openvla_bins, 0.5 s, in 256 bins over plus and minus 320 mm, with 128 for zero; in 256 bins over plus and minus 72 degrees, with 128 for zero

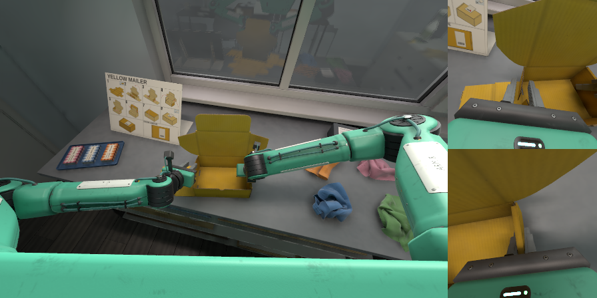R 106 109 751, 1 25 97, 100 2 -2, 9. L -133 66 689, 24 -27 93, 96 20 -19, 25. Base. Head 1 50. Camera 677, 0 -64 -77

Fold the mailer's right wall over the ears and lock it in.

130 121 134 129 121 134 1 100 117 119 84 151 120 1 128 128 128 128 128
